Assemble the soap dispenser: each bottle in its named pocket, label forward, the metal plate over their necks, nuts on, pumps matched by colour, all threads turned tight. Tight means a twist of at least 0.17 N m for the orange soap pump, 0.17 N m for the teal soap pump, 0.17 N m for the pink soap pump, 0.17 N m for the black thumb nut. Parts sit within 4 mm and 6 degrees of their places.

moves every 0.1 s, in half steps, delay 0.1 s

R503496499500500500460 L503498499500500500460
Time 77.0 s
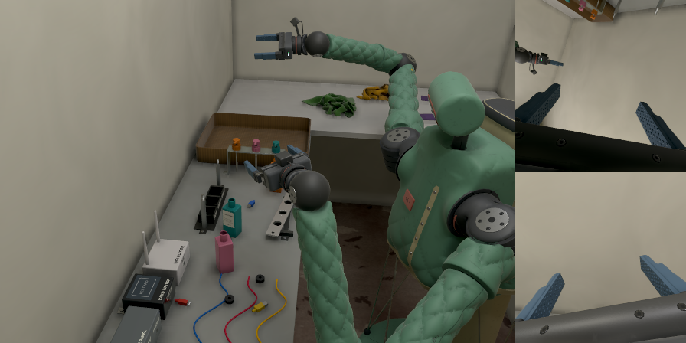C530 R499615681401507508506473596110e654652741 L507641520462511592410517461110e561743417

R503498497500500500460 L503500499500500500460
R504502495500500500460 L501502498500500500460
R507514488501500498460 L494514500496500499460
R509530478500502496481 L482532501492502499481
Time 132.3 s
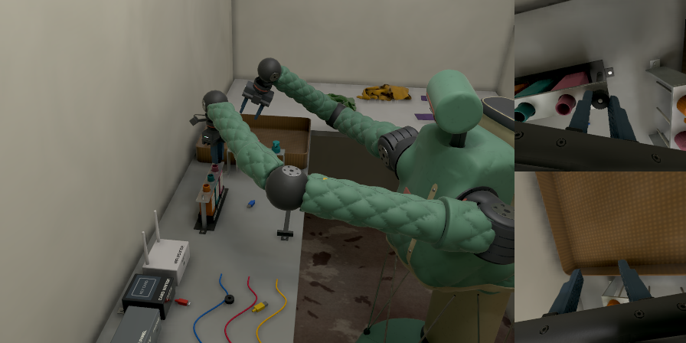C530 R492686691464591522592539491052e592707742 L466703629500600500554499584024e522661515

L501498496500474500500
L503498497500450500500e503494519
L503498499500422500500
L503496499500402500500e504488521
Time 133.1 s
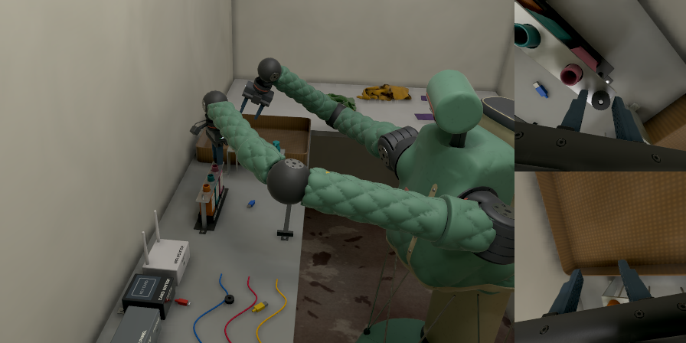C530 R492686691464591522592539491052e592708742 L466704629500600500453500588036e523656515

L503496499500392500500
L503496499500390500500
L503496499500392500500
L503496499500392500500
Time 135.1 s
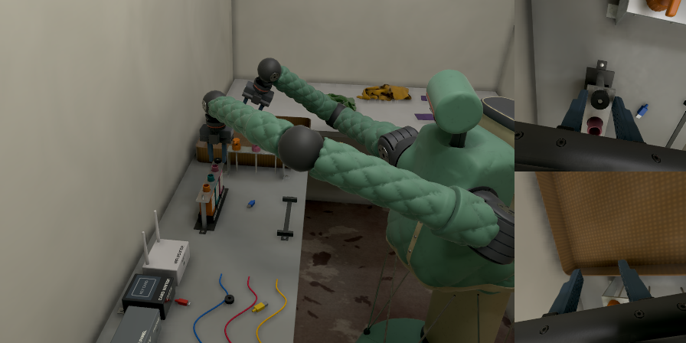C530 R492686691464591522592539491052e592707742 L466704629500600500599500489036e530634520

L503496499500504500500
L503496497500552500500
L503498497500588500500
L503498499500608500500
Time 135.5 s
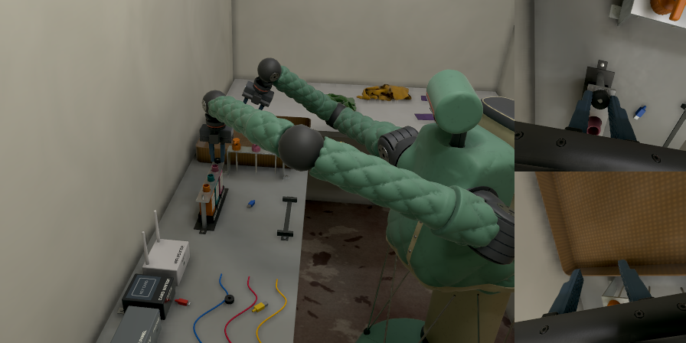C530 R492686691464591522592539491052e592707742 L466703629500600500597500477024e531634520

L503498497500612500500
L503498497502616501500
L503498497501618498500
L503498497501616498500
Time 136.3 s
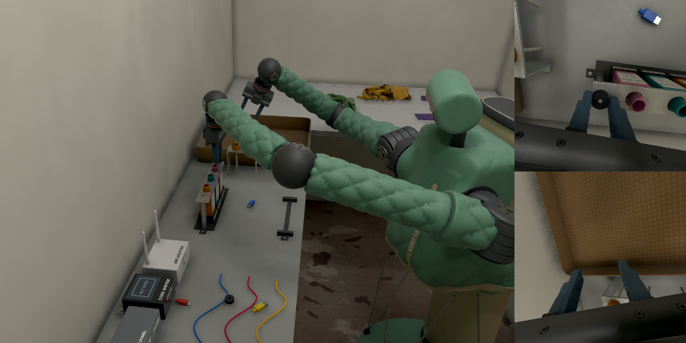C530 R492686691464591522592539491052e592707742 L466704629500600500465500406024e526645517

L503498497501612498500
L503498497501612498500
L503498497501612498500
L503498497501610498500
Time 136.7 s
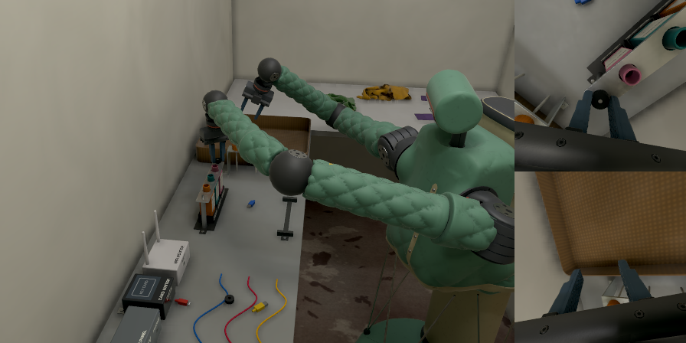C530 R492686691464591522592539491052e592707742 L466704629500600500407500463024e525650516

L503498497501610498500
L503498497501608498500
L503498497501610498500
L503498497500610500500
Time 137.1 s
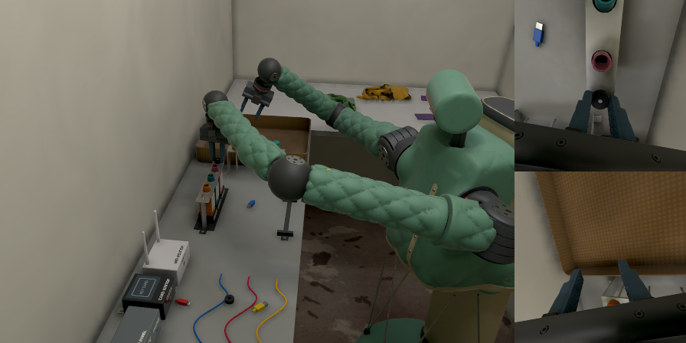C530 R492686691464591522592539491052e592707742 L466704629500600500409500541024e524654516

L503498497500612500500
L503498497500610500500
L503498497500608500500
L501498496500608500500
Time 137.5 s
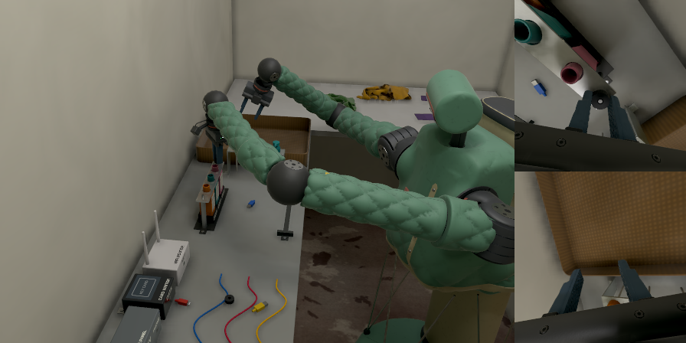C530 R492686691464591522592539491052e592707742 L466704629500600500468500595024e523657515

L501498496500608500500
L503498497500596500500
L503498497500578500511
L503498497500534500500
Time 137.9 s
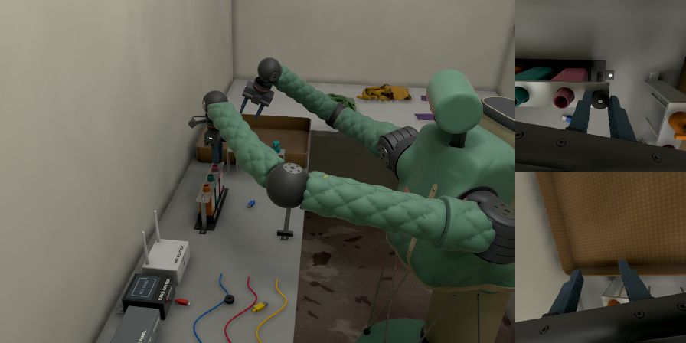C530 R492686691464591522592539491052e592707742 L466704629500600500540500592024e523659515

L503498497500482500500
L503498499500436500500e508470523
L502496501500408500500
L503492499500394500500e508474523
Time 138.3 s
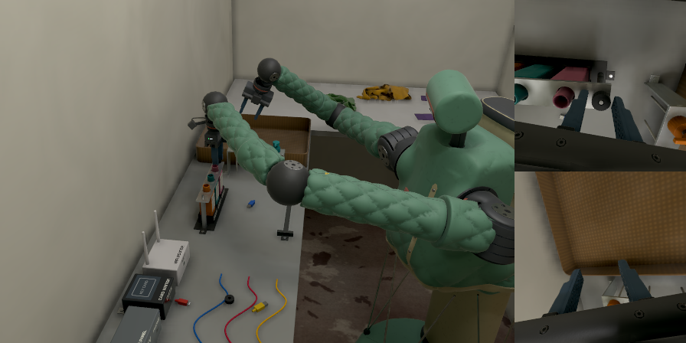C530 R492686691464591522592539491052e592707742 L466704629500600500529500596035e523657515

L503498499500390500500e506488522
L501496496500388500500
L503496499500394500500
L503496497500396500500e501510520
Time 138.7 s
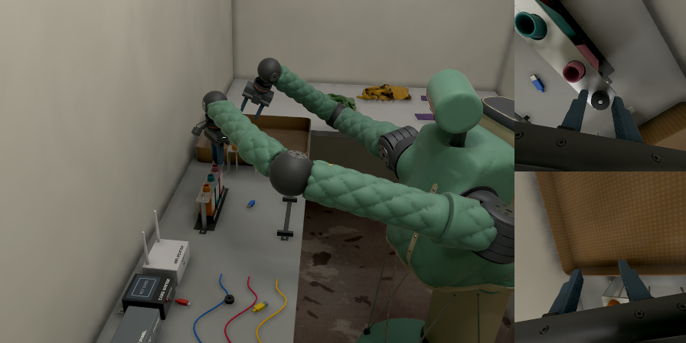C530 R492686691464591522592539491052e593707742 L466704629500600500443500582035e525650516

L504496500500392500500
L503496499500394500500
L503496499500388500500
L503496497500386500500
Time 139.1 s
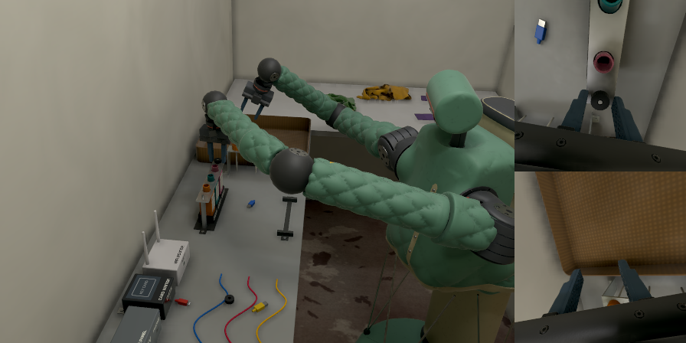C530 R492686691464591522592539491052e592707742 L466704629501600500402501518035e525649516

L503498497500384500500
L503496499500388500500
L503496499499384502500
L503496499499384502500
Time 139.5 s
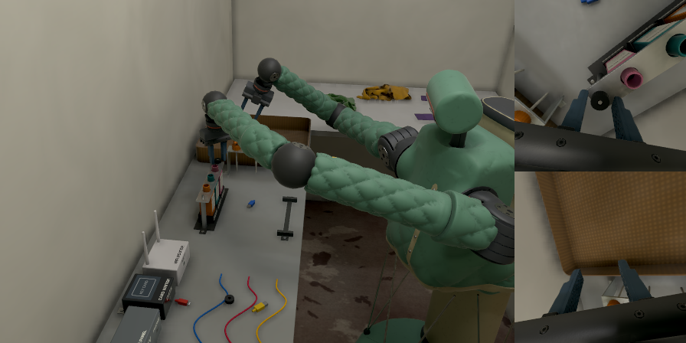C530 R492686691464591522592539491052e592707742 L466704629501600500422501438035e526645517

L503496499500386500500
L503496497500386500500
L503496497500386500500
L503496499500384500500e512484530
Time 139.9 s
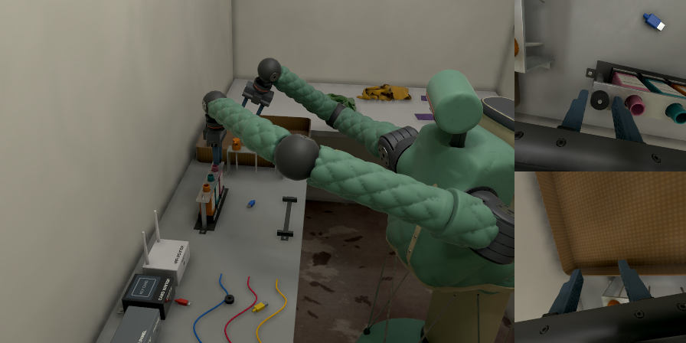C530 R492686691464591522592539491052e592707742 L466704629500600500495500400035e528640518

L503496499500382500500
L504496500500384500500
L503496499500386500500
L503496497500396500500
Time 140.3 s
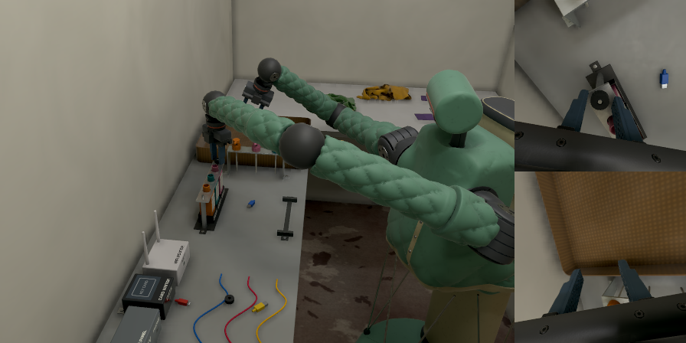C530 R492686691464591522592539491052e592707742 L466704629500600500565500424035e531633520

L503496497500402500500e502506522
L501498496500412500500e490530513
L501498498500428500500
L501498498500450500500
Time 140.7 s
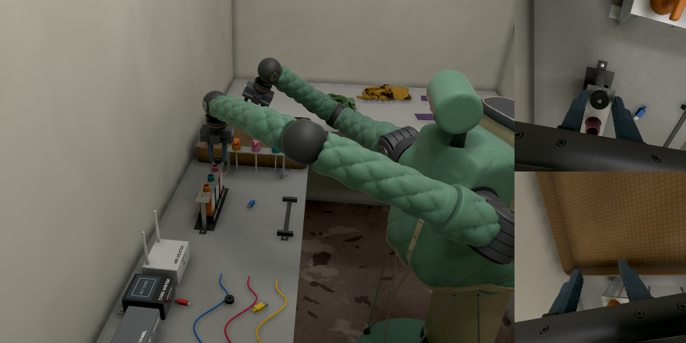C530 R492686691464591522592539491052e592707742 L466704629500600500600500493035e532631521

hold
hold
L503496497500500500500
hold
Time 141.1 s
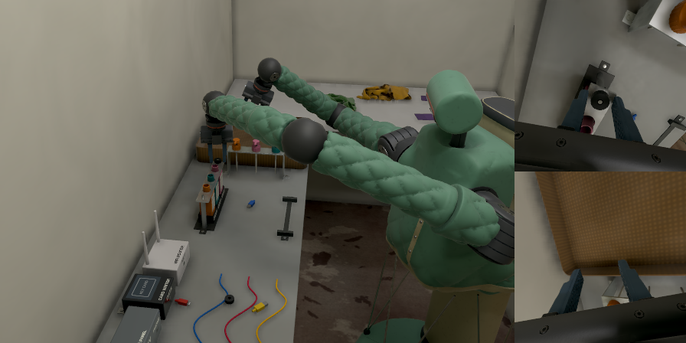C530 R492686691464591522592539491052e592708742 L466704629500600500600500508035e533630521

L503496497500500500465
L503496499500516500500
L503496499500540500500
L503498499500570500500
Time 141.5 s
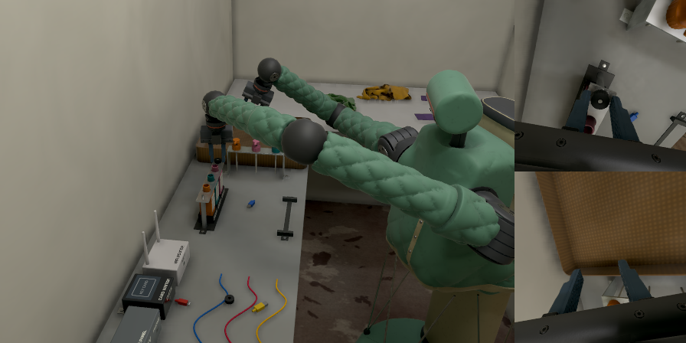C530 R492686691464591522592539491052e592707742 L466704629500600500600500500025e532631521

L503498499500596500500
L503498499502610501500
L503498497502616501500
L503498497500614500500
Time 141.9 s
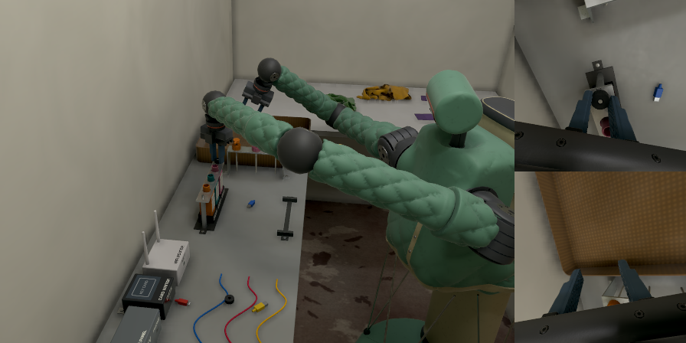C530 R492686691464591522592539491052e592707742 L466704629500600500582500442024e530636519

L505498498500614500500
L505498498500614500500
L505498498500616500500
L505498498500614500500
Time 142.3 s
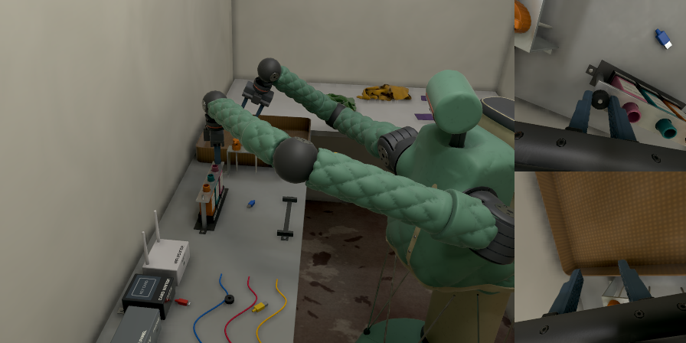C530 R492686691464591522592539491052e592707742 L466704629500600500501500400024e528642517

L505498498501614498500
L503498497501612498500
L503498497501612498500
L503498497501610498500
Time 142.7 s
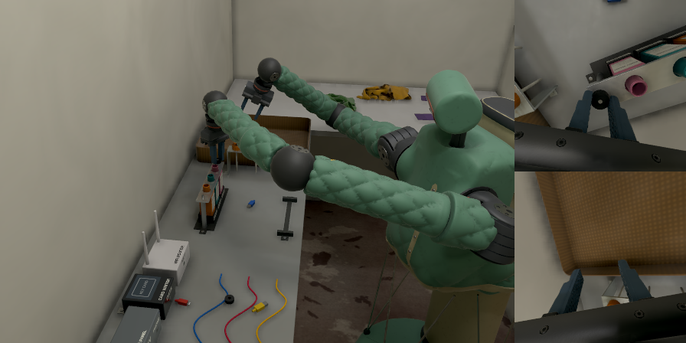C530 R492686691464591522592539491052e592707742 L466704629500600500425500433024e526647516

L504498495501610498500
L504498495501608498500
L504498495501610498500
L503498497501608498500
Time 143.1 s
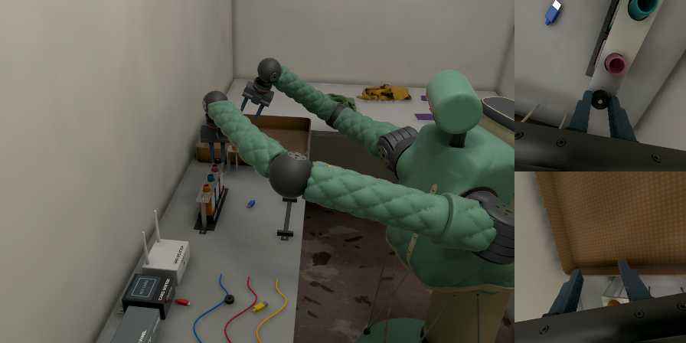C530 R492686691464591522592539491052e592707742 L466704629500600500400500499024e525651516

L503498497501610498500
L503498497500608500500
L503498497500610500500
L501498496500612500500
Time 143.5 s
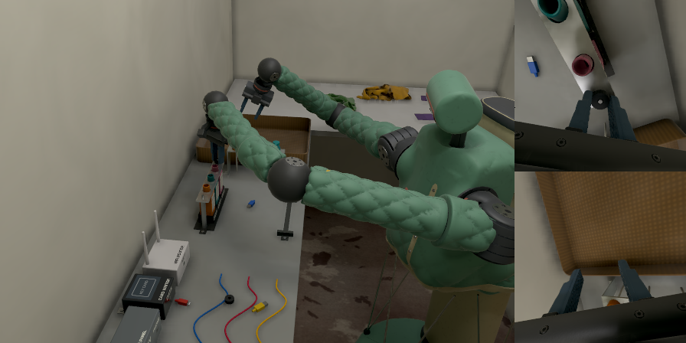C530 R492686691464591522592539491052e592707742 L466704629500600500437500578024e524655515

L501498496500608500500
L501498496500610500500
L501498496500606500500
L501498496500592500500
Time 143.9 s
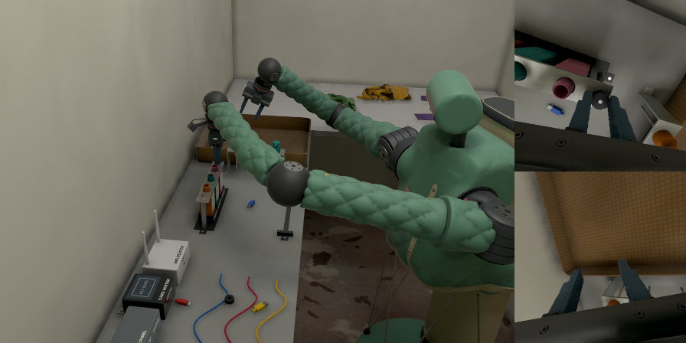C530 R492686691464591522592539491052e592707742 L466704629500600500513500599024e523658515

L501498496500568500511
L503498497500516500500
L503498499500466500500e504494523
L503498499500426500500e506482522
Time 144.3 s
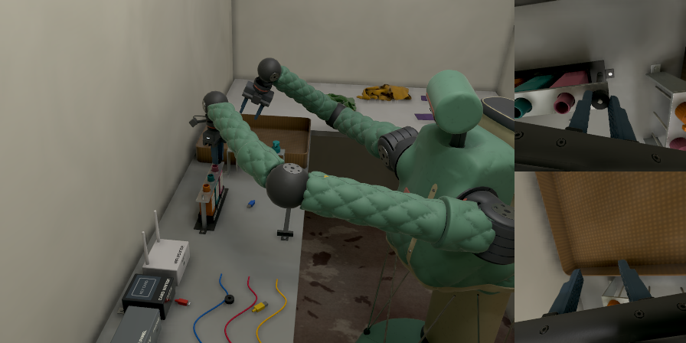C530 R492686691464591522592539491052e592707742 L466704629500600500543500590034e523659515

L503496497500404500500
L503494497500392500500
L503496499500390500500
L503496499500390500500
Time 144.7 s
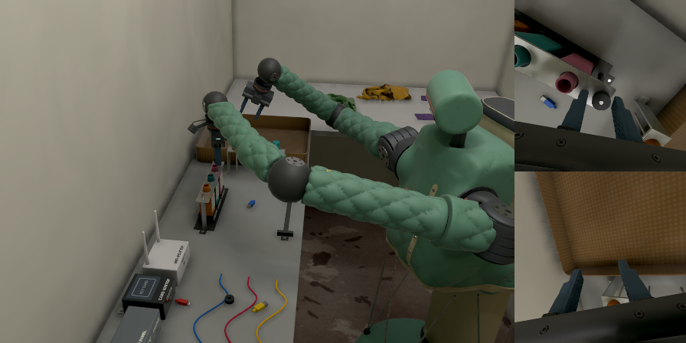C530 R492686691464591522592539491052e592708742 L466704629500600500474500597035e524655515

L503498499500390500500
L503496499500388500500
L503496499500388500500
L503496497500390500500e506486522
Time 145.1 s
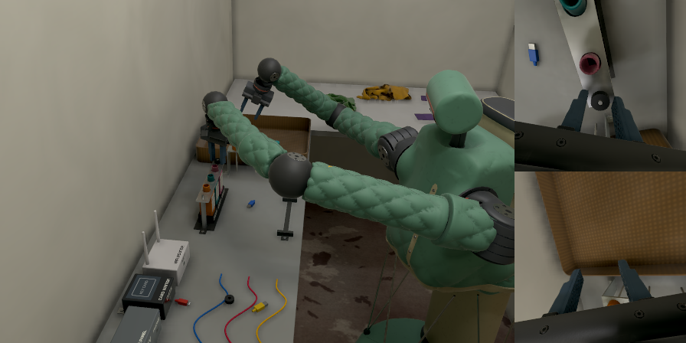C530 R492686691464591522592539491052e592708742 L466704629500600500412500548035e524652516

L503496497500390500500
L503494499500392500500
L503498499500388500500
L503498499500388500500
